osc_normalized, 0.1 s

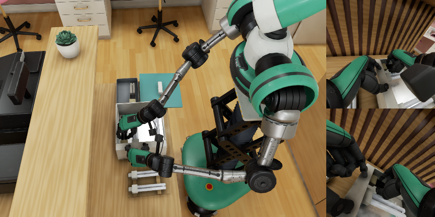R 551 107 79, 23 8 -97, 97 3 23, 9, tips 12 31 124, 15 66 126, 7 44 68, -10 41 60, -22 41 54. L 495 169 111, 5 -75 -66, -100 -6 -1, 32, tips 16 -14 125, 15 -79 126, 6 -44 74, -10 -40 66, -22 -39 60. Base. Camera 427 716 1134, -4 -58 -81, -100 4 2

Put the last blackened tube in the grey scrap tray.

[-0.001, -0.018, -0.001, 0.000, 0.000, 0.000, 1.00, 0.000, 0.000, 0.000, 0.000, 0.000, 0.000, 0.000, 0.000, -0.008, 0.000, 0.005, -0.010, 0.000, 0.000, 0.000, 0.000, 0.000, 0.000, 0.000, 0.000, 0.000, 0.34, 0.000, 0.000, 0.000, 0.000, 0.000, 0.000, 0.000, 0.000, 0.000, 0.000, 0.000, 0.000, 0.000, 0.000, 0.000, 0.000, 0.000, 0.000]
